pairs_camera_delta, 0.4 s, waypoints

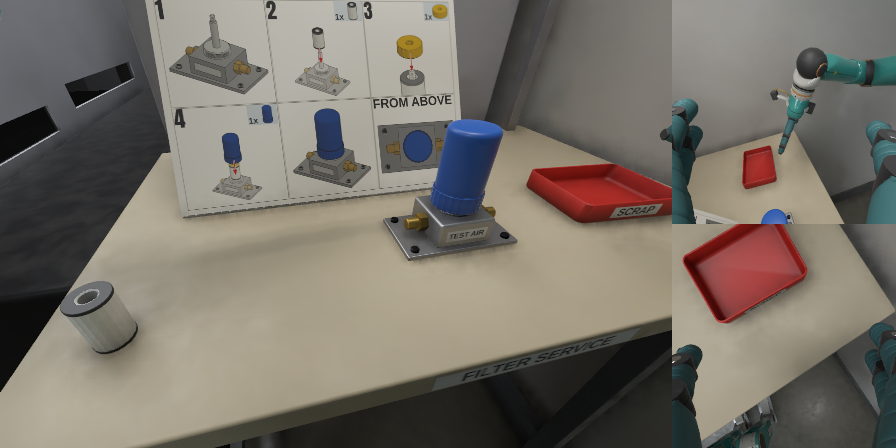R 393 -76 249, 13 55 83, 95 17 -26, 126, tips 0 -75 146, 12 74 147, -12 74 147. L 85 -275 93, 99 13 7, -5 73 -68, 126, tips 0 75 145, 12 -74 147, -12 -74 147. Base. Head 0 35. Camera 220, 0 -82 -58

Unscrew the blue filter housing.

R: thumb thumb_x=+0 thumb_y=+0 thumb_z=+0 index index_x=+0 index_y=+0 index_z=+0 middle middle_x=+0 middle_y=+0 middle_z=+0 | L: position x=+4 y=+9 z=+9 rotation rx=+12.3 ry=-0.5 rz=+4.8 grip=-19 thumb thumb_x=+0 thumb_y=-12 thumb_z=+0 index index_x=+0 index_y=+14 index_z=+0 middle middle_x=+0 middle_y=+14 middle_z=+0 | base forward=+0 left=+0 turn_left=+0.0
